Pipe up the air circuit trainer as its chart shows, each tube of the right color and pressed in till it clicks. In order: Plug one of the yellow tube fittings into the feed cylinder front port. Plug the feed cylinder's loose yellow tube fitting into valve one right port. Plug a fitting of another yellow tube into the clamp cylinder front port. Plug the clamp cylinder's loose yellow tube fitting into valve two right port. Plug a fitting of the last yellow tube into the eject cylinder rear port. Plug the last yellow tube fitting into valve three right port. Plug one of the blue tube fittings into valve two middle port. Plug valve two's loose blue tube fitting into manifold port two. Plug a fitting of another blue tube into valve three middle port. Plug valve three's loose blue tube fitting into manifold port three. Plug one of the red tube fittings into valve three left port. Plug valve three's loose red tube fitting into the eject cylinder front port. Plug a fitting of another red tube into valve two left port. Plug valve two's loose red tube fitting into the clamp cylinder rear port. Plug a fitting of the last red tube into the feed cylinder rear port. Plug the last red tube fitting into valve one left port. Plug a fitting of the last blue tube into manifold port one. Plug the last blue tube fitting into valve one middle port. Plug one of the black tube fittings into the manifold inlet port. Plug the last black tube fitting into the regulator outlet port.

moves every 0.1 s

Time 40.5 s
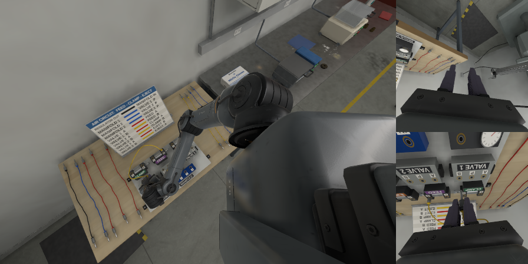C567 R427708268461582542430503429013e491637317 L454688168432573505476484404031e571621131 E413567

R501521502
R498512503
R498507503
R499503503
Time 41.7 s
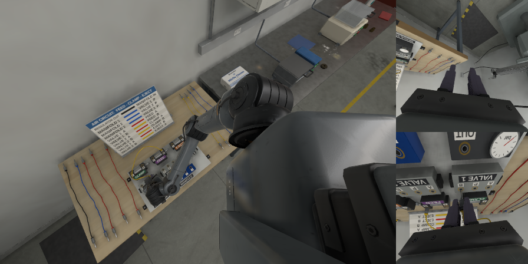C567 R426718269461582541430502428013e495641313 L454688168432573505476484404031e571621131 E413567

R500507500
R500505500
hold
hold
hold
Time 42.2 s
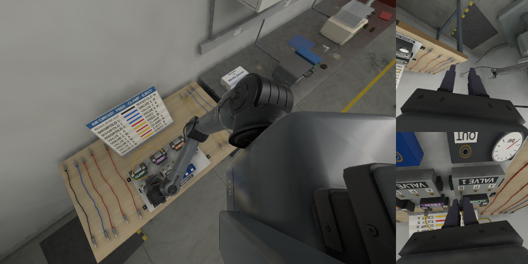C567 R426719270461582541430502428013e496641312 L454688168432573505476484404031e571621131 E413567

R500504500
R500509500
R500510500
R501508500
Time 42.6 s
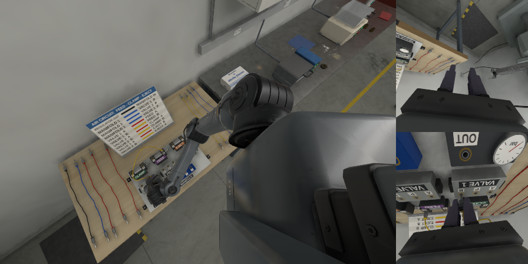C567 R426721269460582541430502428013e497642311 L454688168432573505476484404031e571621131 E413567

hold
R500504500
hold
hold
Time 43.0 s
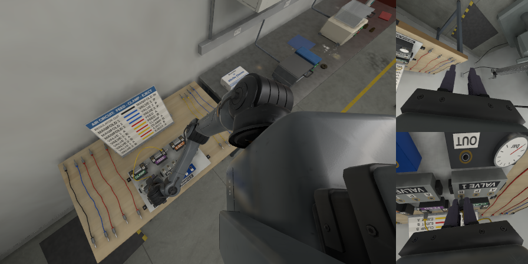C567 R426723269460582542430502429013e497642310 L454688168432573505476484404031e571621131 E413567

R500503501499499499513
hold
hold
hold
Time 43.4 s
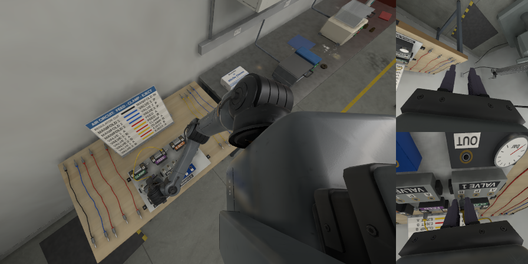C567 R426723270460582541431502428023e497642311 L454688168432573505476484404031e571621131 E413567

R500503500
R501501499500500500500
R501499499499500499500
R500494499494500496500
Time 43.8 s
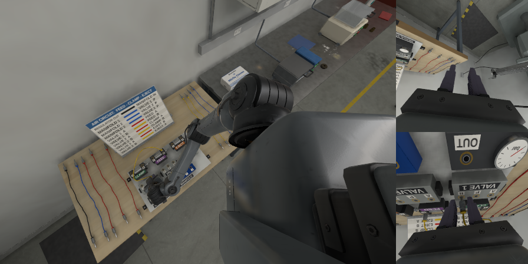C567 R427723269461583540431502428026e498642310 L454688168432573505476484404031e571621131 E413567

R500490500490500494500
R500492502493500496500
hold
hold
